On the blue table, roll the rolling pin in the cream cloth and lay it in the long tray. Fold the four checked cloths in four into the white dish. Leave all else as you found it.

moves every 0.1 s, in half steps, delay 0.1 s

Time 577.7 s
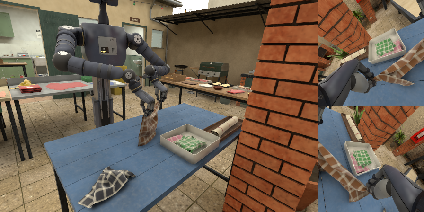C518 R485579455495600500599505484000t514541623i522548625m504549626r487547622l472548609e384515448 L504579516496600502410495543000t515463625i522450626m506451625r487453622l472451609e513535601

R451516514e457504488 L450514516
R448514515 L448514515
R450514516 L450514516
R450516516 L451516514
R450516516 L451516514
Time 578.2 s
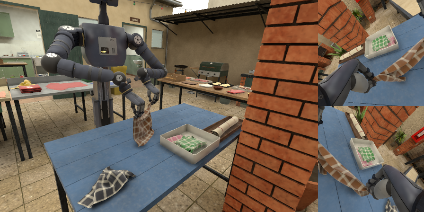C518 R471584459495600501599505484000t514541623i522548625m504549626r487547622l472548609e371517446 L490584520496600502410495542000t515463625i522450626m506451625r487453622l472451609e507541601

R451514514 L450514516
R451516514 L450514516
R453516515 L453516515e479516498
R454520515 L455520514
R458522513 L458524513
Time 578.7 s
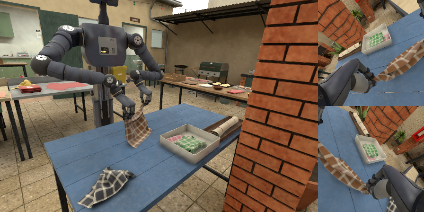C518 R457588463495600501599505484000t514541623i522548625m504549626r487547622l472548609e359519447 L476588524496600502410495543000t515463625i522450626m506451625r487453622l472451609e500546601

R458526513499500497500 L458528513499500497500
R460530511 L460530513
R460534511501500498500 L460532513
R460536511501500498500 L460536513498500499500
R462538512499500497500e467512512 L460536511499500497500
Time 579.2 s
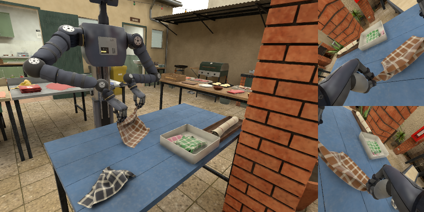C518 R446596467496600501599504484000t514541623i522548625m504549626r487547622l472548609e349524450 L465596528497600501410497543000t515463625i522450626m506451625r487453622l472451609e492551603

R462536512499500497500e469512513 L463536510499500497500
R463536510499500497500e468512515 L463536510499500497500
R463536510500500496500 L462538512499500497500
R463538510 L465538511499500497500e477512499
R463538510499502497500 L465538511499500497500e477512497
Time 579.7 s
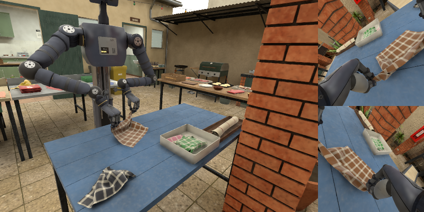C518 R435608470500600500599500484000t514541623i522548625m504549626r487547622l472548609e340527454 L454608531500600500410500543000t515463625i522450626m506451625r487453622l472451609e484555603

R465538511499502497500 L465536511e473510497
R465538511500500496500 L463536510499500497500e470510498
R463536510 L462536512497500497500
R463536510500500496500 L462536512497500497500
R468530508500500496500 L469530511499500497500
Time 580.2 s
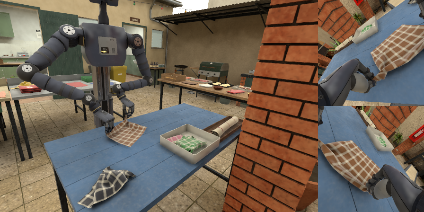C518 R425618473503600499599497484000t514541623i522548625m504549625r487547622l472548609e332531461 L444618535503600498410504543000t515463625i522450626m506451625r487453622l472451609e476558603

R475524509 L477522508499500497500
R485514505499500497500 L485516505
R492510503 L490510502
R496504500
hold
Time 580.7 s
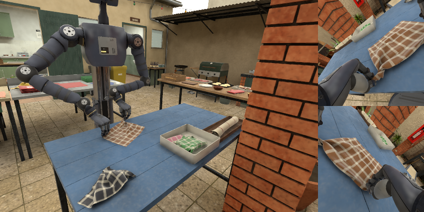C518 R421622475505600499599495484000t514541623i522548625m504549625r487547622l472548609e328533464 L440622536505600498410505543000t515463625i522450626m506451625r487453622l472451609e472559602

R500500500
hold
hold
R500496500 L500498500499500497500
R500494500501500498500 L498494499
R497490501500500496500 L497488501499500497500
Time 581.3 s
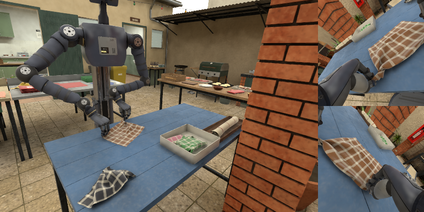C518 R421621475506600499599494484000t514541623i522548625m504549625r487547622l472548609e328532464 L440621536506600497410506543000t515463625i522450626m506451625r487453622l472451609e472559602

R495484502499500493500 L497482501498500495500
R495476502499500491500 L495478502497500492500
R495472502499500491500 L492474503497500492500
R495472502499500491500 L493472501495500491500e476502516
R495472502498502488500 L495470502496498490500e468500525
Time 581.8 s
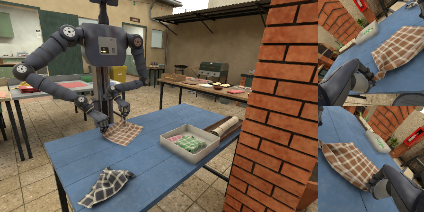C518 R420615475513599498598487484000t514541623i522548625m504549625r487547622l472548609e322530466 L439615536512599494410514542000t515463625i522450626m506451625r487453622l472451609e469559604

R495470502498500488500 L497470503496500490500e466498525
R495472502498500488500 L495472502494500489500e468498524
R496476500498500490500 L496476500496500490500e473498517
R497482501499500493500 L497482501497500492500e481498514
R499488497500500496500 L499488502e486498513
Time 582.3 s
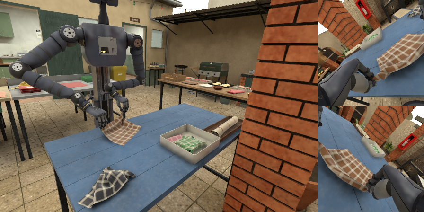C518 R419608475523597496596477484000t514541623i522548625m504549625r487547622l472548609e315529469 L438608536521597490412524541000t515463625i522450626m506452625r487453622l472451609e461559610

R500492500500500496500 L500492500499500497500e486498512
R502496501 L500496500499500497500
hold
hold
hold
R500502500501500503500 L500504500499500502500
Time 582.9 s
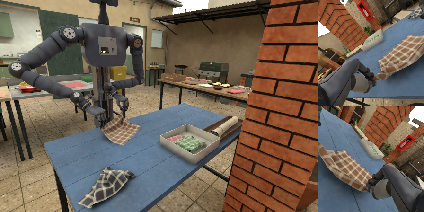C518 R419607475524597496596476484000t514541623i522548625m504549625r487547622l472548609e314529470 L438607536523597490412525541000t515463625i522450626m506452625r487453622l472451609e459558611

R497506501 L500506500501500503500e489496511
R497512501500500504500 L499512502502500505500e485494515
R497516501501500509500 L495516502503500508500e488496512
R497522501502500512500 L497524501504500510500e495498507
R497530501503500514500 L497530501505500513500
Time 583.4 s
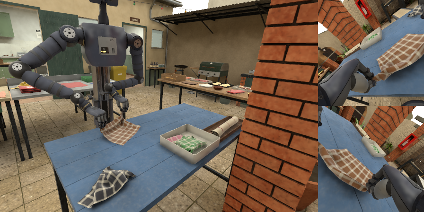C518 R418610476519598497597481484000t514541623i522548625m504549625r487547622l472548609e317529468 L437610537518598492411520542000t515463625i522450626m506452625r487453622l472451609e457557614

R497532501503500514500 L497532501505500513500
R497530501503500514500 L497530501505500513500
R496530500501500513500 L497530501505500513500
R497530501501500513500 L497530501506500511500
R499526502502500512500 L498526499504500510500
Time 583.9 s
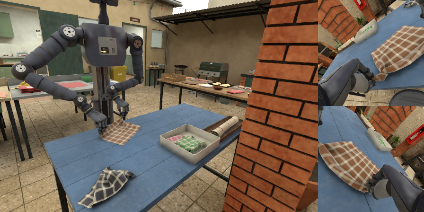C518 R417619476506600499599494484000t514541623i522548625m504549626r487547622l472548609e324531465 L436619537506600497410506542000t515463625i522450626m506451625r487453622l472451609e458557614

R500520500501500507500 L498520499503500508500
R499514502502500505500 L500514500502500505500
R498508499 L500508500
R500504500499500502500 L500504500502500501500
L500500500
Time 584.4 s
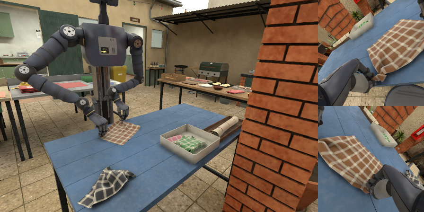C518 R416623476500600501599500484000t514542623i522548625m504549626r487547622l472548609e327532464 L436623537500600499409500542000t515463625i522450626m506451625r487453622l472451609e458558613

R500500500
hold
Rt506534481l500501500 Lt505459478m499511494
Rt504523489i498488494m500496496r500507501l499506501 Lt503472487i498514494m498503497r499494501l498494501
Rt502499499i500508500m500512500r499516501l498517501 Lt501497497i499493499m499488500r499484501l498485502
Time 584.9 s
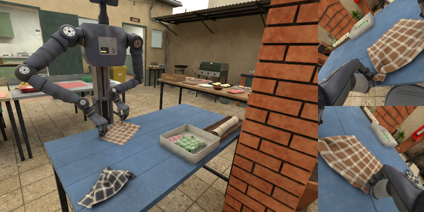C518 R416623476500600500599500484000t514542623i522549625m503551625r487551622l471552610e327532464 L436623537500600500409500542000t515463625i521449626m504450625r487449623l471447610e458558613

Rt501479502i500521501m500525502r500523500l500523500 Lt500516500i499480501m500475502r499476500l500478501
Rt501475502i500524500m501521500r501516499l501517499 Lt500522500i500477499m501478500r500483499l502480499
Ri499519499m501513499r501509499 Lt500519501m500486500r501491499
Rt500492500i499508500m500504499r500506500l501506499 Lt500507500i500493499m500496499r501494499l501494499
Rt500499500i499501500m500501500 Li500499500m500499500
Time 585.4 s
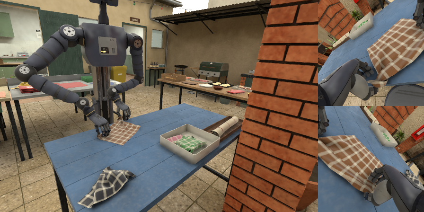C518 R416623476500600500599500484040t515519624i521575625m504574625r487572622l472574609e327532464 L436623537500600500409500542041t515481624i521425625m504426625r487428622l473424609e458558613

Rr500503500
Lt500499500
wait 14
R500494500 L500494500
R500484500e500488489 L500486500
R500474500 L499476502
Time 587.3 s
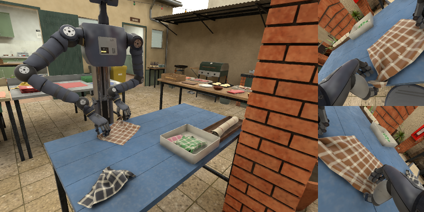C518 R416621476500600500599500484039t515520624i521574625m504574625r487575622l472576609e327531463 L436621537500600500409500542040t515480624i521426625m504426625r487425621l473423609e458558613

R500464500 L500464500e509498504
R500458500500504500500 L500456500500504500500
R499456502500508500500 L503454497500508500500
R501460503501518498500 L512456492498514499500
R505466504499526497500 L520460483498520499500
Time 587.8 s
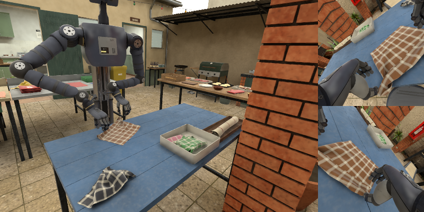C518 R417611476500600500597500477039t515520624i521574625m504574625r487575622l472577609e323527462 L437610536500600499412501548040t515480624i521426625m504426625r487425621l473423609e461557615

R505474504499528497500 L531466474498524499500
R507476505499528497500 L539470469499524497500
R507478505499528497500 L543474466499524497500e555496482
R504482506499528497500 L542476463498524499500
R502486505498528499500 L539482464498524499500
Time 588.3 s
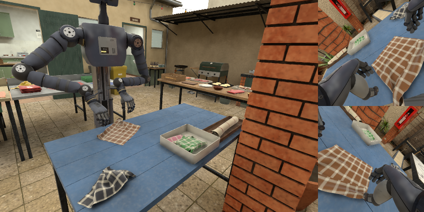C518 R418604478503600499587497451039t515520624i521574625m504574625r487575622l472577609e321532468 L447602527502600498426502567040t515480624i521426625m504426625r487425621l473423609e475555611

R501488503498528499500 L533486468498524499500
R502488501500528500500e508518512 L528490470498526499500
R501490503500528500500e511518511 L524492469500526500500
R499490502500528500500 L520494467500526500500
R499492502500528500500 L519494467500526500500
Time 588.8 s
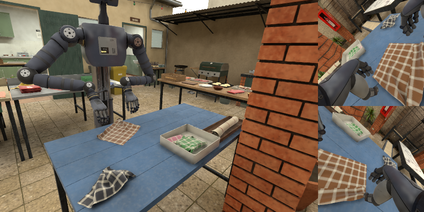C518 R418601478503600498571497430039t515520624i521574625m504574625r487575622l472577609e323537472 L454599518501600497444503583040t515480624i521426625m504426625r487425621l473423609e487552607

R497494501500528500500 L517494466500526500500
R498494504500528500500 L515496465500526500500
R499494502500528500500 L513496464500526500500e540484473
R499496502499526502500 L510498465500526500500e538484473
R499496502499522502500 L506498470497522501500e527488477
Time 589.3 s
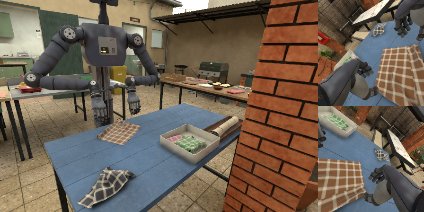C518 R418599479502600497550497413039t515520624i521574625m504574625r487575622l472577609e327544478 L458598509501600497467503594040t515480624i521426625m504426625r487425621l473423609e497549599

R497498503500518500500 L504498476499516502500
R497500501500512500500 L503498484500512500500
R500500500500508500500 L501500492500508500500
hold
L500500500
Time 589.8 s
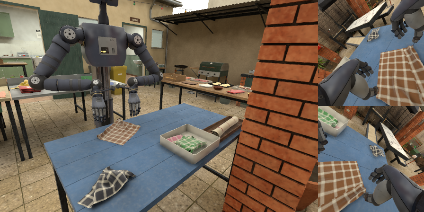C518 R417599479502600497540497408039t515520624i521574625m504574625r487575622l472577609e329546480 L459598505500600497476503597040t515480624i521426625m504426625r487425621l473423609e500547596

hold
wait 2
R500500504500502500500t500498500i500502500m500502500r500502500l500502500 L501500498500502500500t500502500i500498500m500498500r500498500l500498500
R501500507500504500500 L502502496500506500500
R505502515501506498500 L503506493499510502500
R506504522499510497500 L504508491499514502500
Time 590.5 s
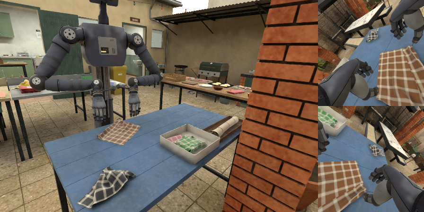C518 R418599481502600497538497407043t515518624i521576625m504576625r487577622l472578609e330548482 L459599504500600497481503598043t515482624i521424625m504424625r487423621l473422609e501547596

R507508529500516496500 L505512487499520502500
R509512534502518496500e522524529 L504514484500524504500
R510514537502520496500 L506518485500524504500
R509516534500520496500 L506520485500526504500
R507518534500520496500 L504522484500526504500
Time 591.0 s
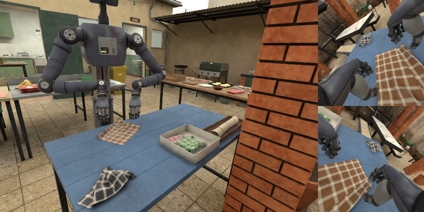C518 R420603490506600497521496402043t515518624i521576625m504576625r487577622l472578609e335554491 L460603500496600497503503600043t515482624i521424625m504424625r487423621l473422609e507542592

R508520532502520496500 L504522486500526504500
R509522530502520494500 L504524486500526504500
R508522527500520494500 L504526486500524504500
R505524528500518496500 L502526486498524504500
R506524526502518496500 L501526487498524504500
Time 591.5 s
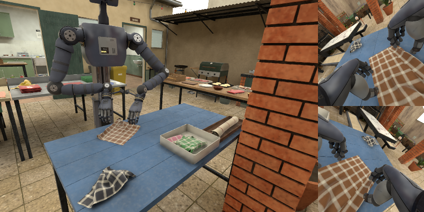C518 R423609498510599496502496400043t515518624i521576625m504576625r487577622l472578609e340559502 L461610496492600499527503596043t515482624i521424625m504424625r487423621l473422609e513538584

R507528525501516498500 L503530488500522504500
R507532525501512498500e520508524 L501532487501520503500
R505536524501512498500e517506520 L500536489501518503500
R505538519501512498500 L500538489499516502500
R504534517500510500500 L499532491500514500500
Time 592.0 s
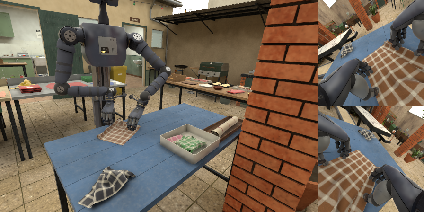C518 R425619505511599495488497401043t515518624i521576625m504576625r487577622l472578609e345561510 L461621493489599501545504589043t515482624i521424625m504424625r487423621l473422609e515534572

R503526512498508499500 L499524493500512500500
R501518509 L500516496500508500500
R500510504501502498500 L501512498500504500500
R499504502
hold
